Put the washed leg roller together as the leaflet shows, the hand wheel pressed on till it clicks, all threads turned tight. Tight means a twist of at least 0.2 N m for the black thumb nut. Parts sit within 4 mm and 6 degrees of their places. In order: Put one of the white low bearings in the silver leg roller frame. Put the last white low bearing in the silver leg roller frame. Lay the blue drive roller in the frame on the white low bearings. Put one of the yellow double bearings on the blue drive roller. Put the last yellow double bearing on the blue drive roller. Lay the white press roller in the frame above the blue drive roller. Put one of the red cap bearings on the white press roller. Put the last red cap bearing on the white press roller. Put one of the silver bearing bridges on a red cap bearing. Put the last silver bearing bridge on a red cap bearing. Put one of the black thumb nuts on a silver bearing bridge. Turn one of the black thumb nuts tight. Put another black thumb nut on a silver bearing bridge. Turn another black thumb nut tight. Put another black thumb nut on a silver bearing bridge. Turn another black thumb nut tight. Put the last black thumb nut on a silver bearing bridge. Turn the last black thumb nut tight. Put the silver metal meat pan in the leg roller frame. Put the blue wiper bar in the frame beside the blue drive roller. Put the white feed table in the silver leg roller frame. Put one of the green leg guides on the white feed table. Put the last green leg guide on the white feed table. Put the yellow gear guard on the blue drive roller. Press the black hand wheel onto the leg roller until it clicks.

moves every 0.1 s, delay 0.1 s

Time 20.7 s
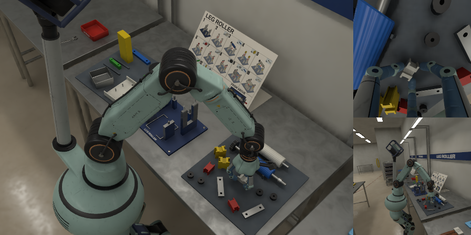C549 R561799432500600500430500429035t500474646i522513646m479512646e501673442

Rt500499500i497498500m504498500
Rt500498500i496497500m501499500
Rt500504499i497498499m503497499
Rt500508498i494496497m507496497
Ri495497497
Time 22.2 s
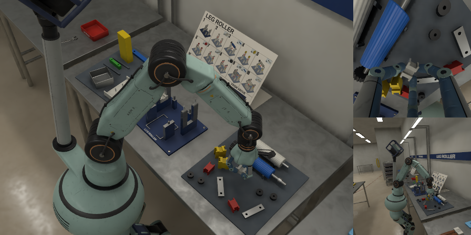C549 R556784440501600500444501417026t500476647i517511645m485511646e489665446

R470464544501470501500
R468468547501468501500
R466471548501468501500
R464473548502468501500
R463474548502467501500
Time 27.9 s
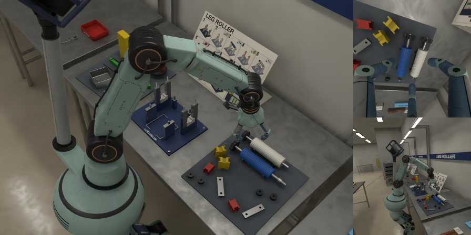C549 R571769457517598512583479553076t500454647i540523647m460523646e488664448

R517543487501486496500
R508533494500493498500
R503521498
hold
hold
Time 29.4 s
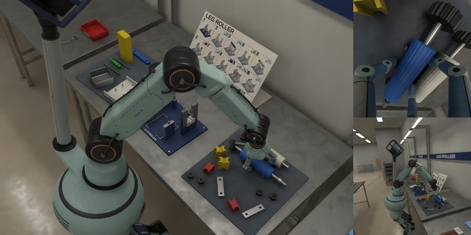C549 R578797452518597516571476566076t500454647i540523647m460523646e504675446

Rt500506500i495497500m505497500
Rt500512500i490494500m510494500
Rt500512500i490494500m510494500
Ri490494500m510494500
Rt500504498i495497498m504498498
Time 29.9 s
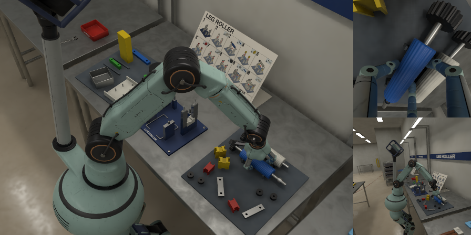C549 R577797452518597517571475566056t500463647i531518647m469518647e504675446

Rt500513495i486492494m513492494
Rt500521492i477486488m522487489
Rt500522492i478486489m521487490
Rt500526491i480485490m520486490
Ri485486492m515487492
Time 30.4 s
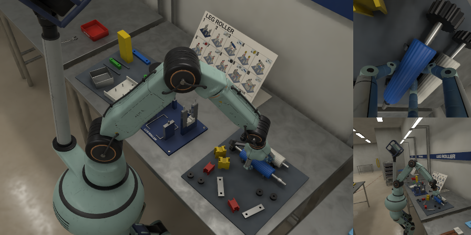C549 R578798452518597517571475566038t500464646i516515642m484515642e504676446

Rt500527491i488486493m511487494
Rt500526491m510487494
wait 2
Rt500525491i491488494m509488494
R499497500t500524491m508488494
Rt500523492i492488495m508488495
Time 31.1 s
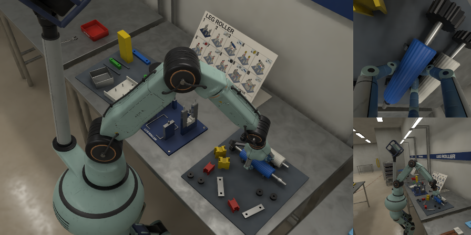C549 R578798452518597517571475565035t500464647i514515642m486515642e504676446

hold
R500498499
hold
Ri493489495m507489495
R499492500t500525491i490487493m510487493
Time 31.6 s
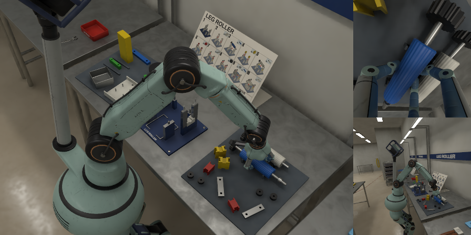C549 R578797452518597517571475566035t500464647i514515642m486515642e504675446

R499481500t500526490i489486492m511486492
R499469500
R498457501
R494447504
R489440508
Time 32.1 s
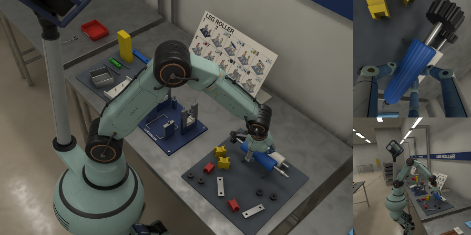C549 R577779453518597517571475565035t500464647i514515642m486515642e494668446

R481439514500500499500
R473443521501501499500
R465449527
R458459532501500499500
R454469537502500499500
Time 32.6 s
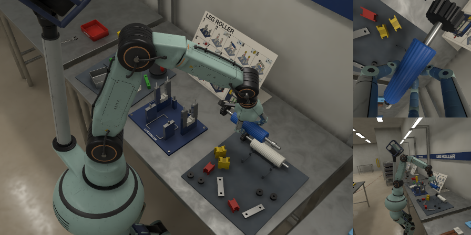C549 R561751465521596518571472564035t500464647i513515642m486515642e468655449

R450477539502501499500
R449485540502501499500
R447492542502501499500
R448498541502501499500
R448503541503500499500
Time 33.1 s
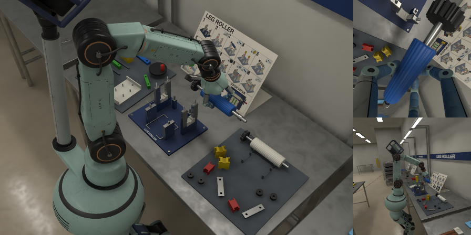C549 R533744488525595520572468562035t500464647i513515642m486515642e443651443

R448507541503500499500
R447511542502501499500
R450516540502501499500
R454520537503500500500
R463520529503500500500
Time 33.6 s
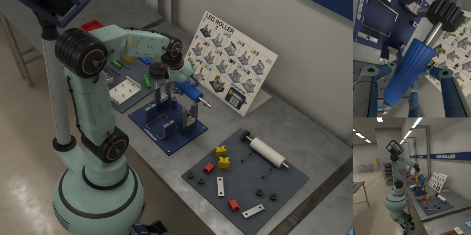C549 R506752510529593523571463559035t500464647i513515642m486515642e442651434

R478519517
R489514509
R496506504
hold
hold
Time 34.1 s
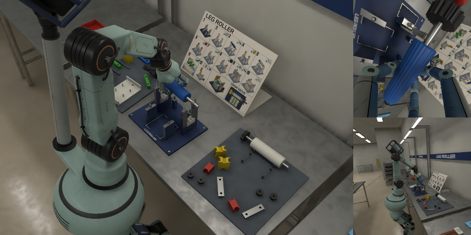C549 R500758515529593524572462559035t500464647i513515642m486515642e445651437

hold
hold
hold
R500500500
hold
hold
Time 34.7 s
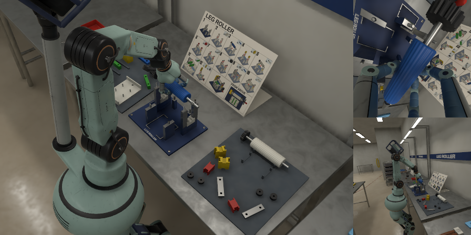C549 R501758515529593524571462559035t500464647i513515642m486515642e446651437

hold
R499510499
R500523499
R501532500500499500500
R501535500
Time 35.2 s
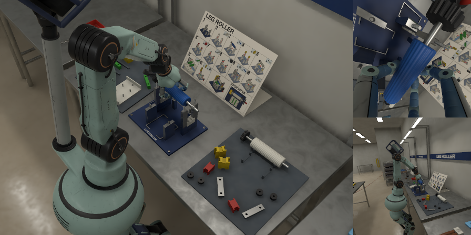C549 R501767515529593525571462559035t500464647i513515642m486515642e449652443

R500530499
R499523499
R499515499
R499511499
R500509500
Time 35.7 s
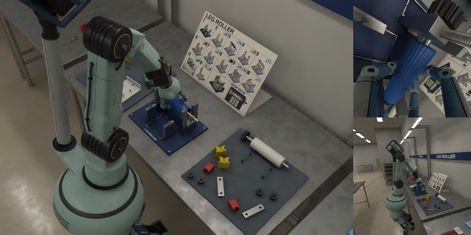C549 R501780514529593525571462559035t500464647i513515642m486515642e455653452

R500510500
R500510500
R499510500
hold
R499502499
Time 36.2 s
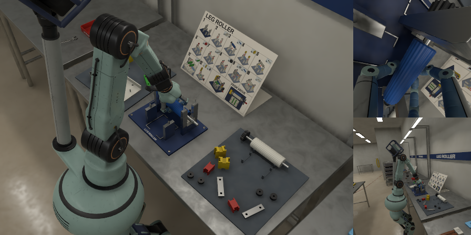C549 R501785515529593525571462559035t500464647i513515642m486515642e458655457

hold
hold
R499499500
hold
hold
R498500500
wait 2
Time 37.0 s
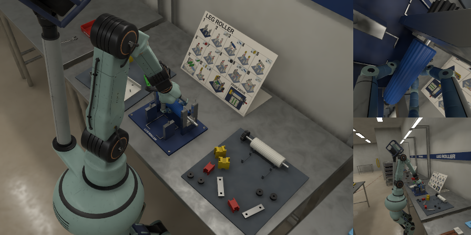C549 R501785515529593525571462559035t500464647i513515642m486515642e458655457

hold
hold
hold
hold
hold
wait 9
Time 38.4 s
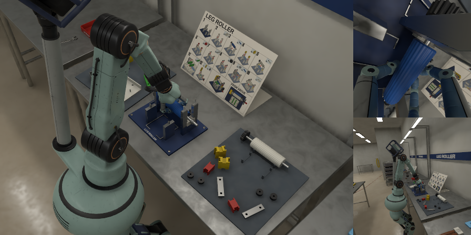C549 R500785515529593525571462559035t500464647i513515642m486515642e458655457

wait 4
Ri488488492m512489492
R500501500501500500500t500523492i492489494m508489495
Rt500511497i504496501m496496501
Rt500499499i517503504m482503504
Rt500495500i521505504m479505504
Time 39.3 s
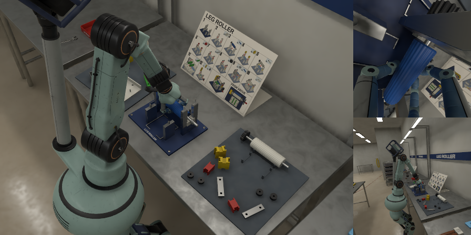C549 R501786515529592526571462559040t500464646i517517644m483517643e458655457

Rt500495500i522505503m478505503
Rt500496500i512503501m488503501
Rt500499500i506502501m497501501
Ri506502501
R497494498t500501500i506502501
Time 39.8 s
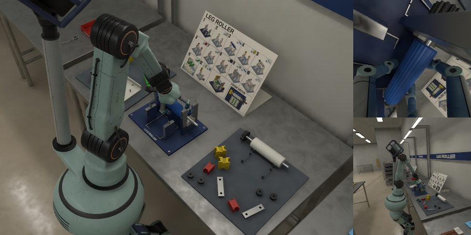C549 R501785514529592526571462559064t500459646i532519646m464521647e458655457

R492484494i507502501
R492472493i504501501m501500500
R497462495499501500500t500501500i499500500m501499500
R503453495499506501500t500510500i489494500m505497500
R508445492498511503500t500507500
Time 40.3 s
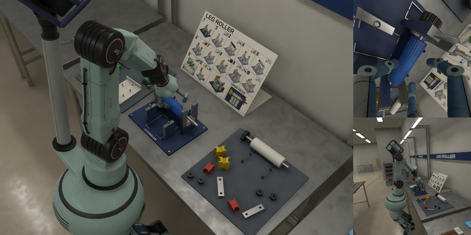C549 R499768511530592524573462556062t500462647i535520647m466520647e448651441

R514447486498518504500t500505500i495497500m505497500
R521456480497526505500t500503500i497498500m505497500
R527471476497532505500i495498499m504498499
R530485474497536506500t500511497i485492495m513493496
R531497471498537507500t500505499i493496498m507496498
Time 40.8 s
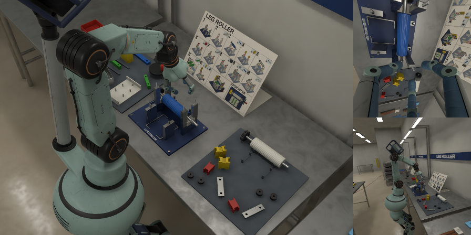C549 R510748500527596506595472515040t500471646i523513646m475515646e442651435

R532505469499538506500t500498501i504502501m498501501
R531512468500538506500
R530518468500538506500t500496501
R530523468501538506500
R529526467503537505500
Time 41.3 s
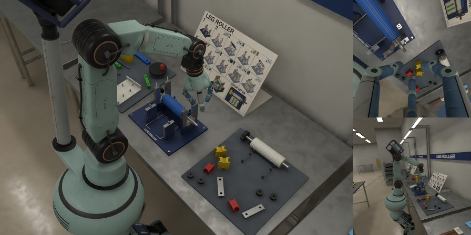C549 R526755483513599493584485448045t500469647i526515646m473515646e452652447

R528530467504537504500
R528534466504537504500
R526536468504535504500
R524540469505534503500
R518538475504527501500
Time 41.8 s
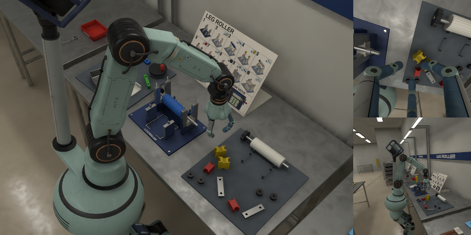C549 R540774465500600498532498405046t500469647i527515646m473516647e472658452

R511529485502516500500
R504518493501508499500
R501507497500503499500
hold
hold
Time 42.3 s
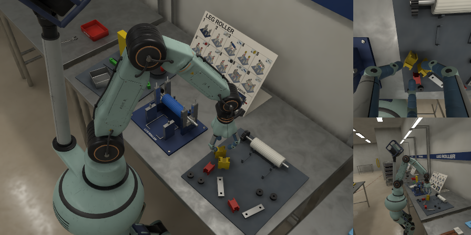C549 R543783461500600500517500401046t500469647i527515646m473516647e479660452

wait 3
R501500500
hold
hold
R500501500
R500508500
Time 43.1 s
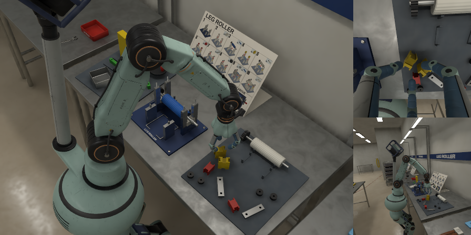C549 R543783461500600500517500401046t500469647i527515646m473516647e479660452

R500516500500501500500
R501520500
R501520500
R500515500
R500511500
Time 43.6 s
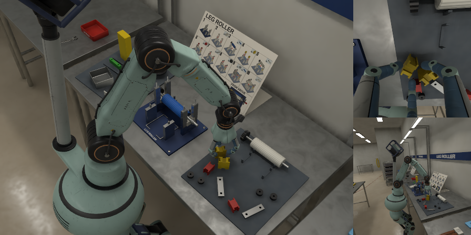C549 R543792461500600500516500401046t500469647i527515646m473516647e486664454

hold
R500502500
hold
Rt500511500i491495500m510494500
Rt500503499i496498499m504498499
Rt500503500i497498500m503498500
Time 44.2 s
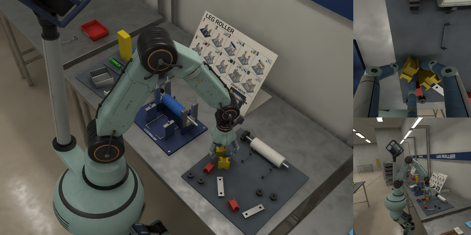C549 R543794461500600500516500401036t500475647i523513647m477513647e487664454

Rt500501500m501499500
Rt500506499i495497499m505497499
Rt500507498i493496497m508496497
hold
Rt500506498i494495498m504496498
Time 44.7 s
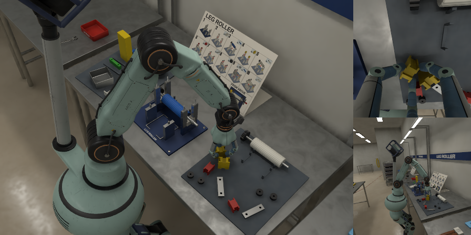C549 R543794461500600500516500401030t500476647i520512646m482512646e487664454

Rt500507498i496496499m502496499
Ri497496499
hold
R499495501
R499487502500499500500
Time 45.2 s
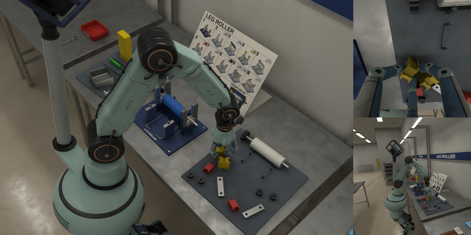C549 R543794461500600500516500401028t500476647i518512646m482512646e486664454

R495478506500497500500t500506498i498495499m502495499
R490471514500494500500
R484464522501490500500
R479458529501487501500
R475455532501485501500
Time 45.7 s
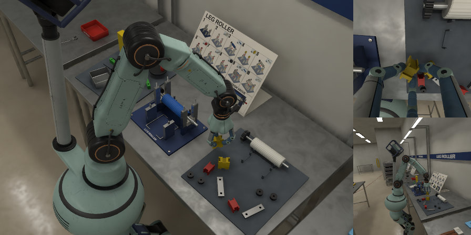C549 R538778468500600501528501404029t500476647i518512646m482511646e471657453

R473455533501485501500
R471456532501485501500t500507497i499495498m501495499
R470457532501484501500
R470463530501485501500
R473471527501487501500
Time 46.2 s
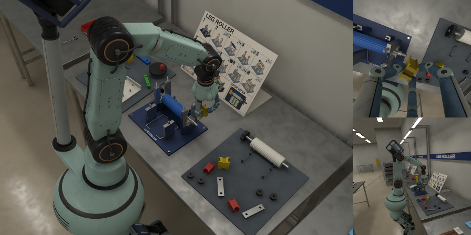C549 R522754486500600502555501416029t500476647i519511646m482511646e452652447

R480484519501490502500
R489498511501494502500
R496505505
hold
R499501501500500500500
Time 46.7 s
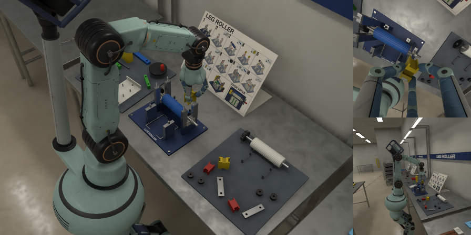C549 R515750494498600502565503424029t500476647i519511645m482511646e450652446

hold
hold
R501509500500500501500
R501519501499500501500
R501519501
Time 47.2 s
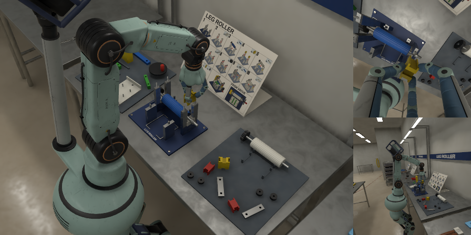C549 R515753494498600502565503424029t500476647i519511645m482511646e452652448

R500516501
R500514500
R500517500
R500525500
R500532501
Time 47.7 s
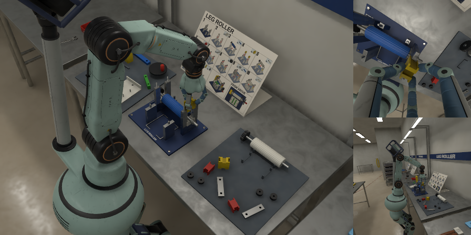C549 R515763494497600501565503424029t500476647i519511645m482511646e457653451

R500532501
R501526500500500500500
R500514500
R500504500i500496500m501495499
hold
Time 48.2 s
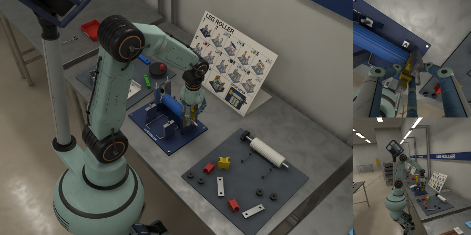C549 R515775494497600501565503424029t500476647i518511645m482511646e463655455

hold
Rt500504498i500498499m500498499
Rt500500499i500500499m501500500
Rt500498500i502501500m498501500
Rt500496500i504502500m496502500
hold
Rm496502500
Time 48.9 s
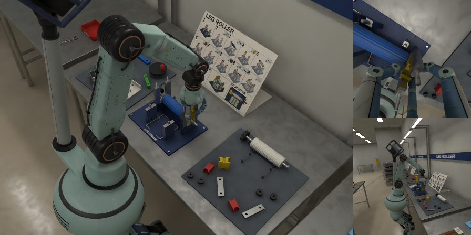C549 R515775494497600501565503424036t500471647i522513645m479513646e463655455

Ri502501500m497502500
Ri502501501
R500493500m498501501
R500479500i502500501
R503468496500502500500t500498500i503501500m497501500
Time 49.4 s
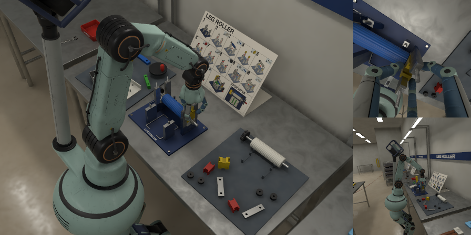C549 R515771494497600501565503424042t500471647i524514646m475515647e460654453

R508462490500505500500
R516470481499511500500i502501500
R526484468499517500500
R533501458499522500500
R536514453499525499500
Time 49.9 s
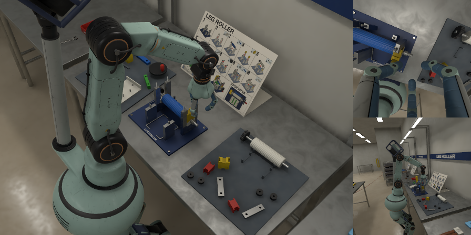C549 R525759480498600502543503410046t500469647i527515646m473515646e457653450

R535524450499525499500
R532530449499525499500
R528533452498524499500
R524535456498522499500
R519532465498517499500
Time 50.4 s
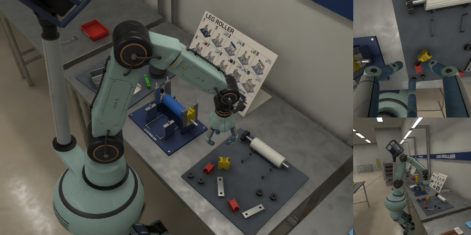C549 R542775454499600501499501400046t500469647i527515646m473515646e474658450

R511524479499511499500
R505515490499506499500
R501507496
hold
hold
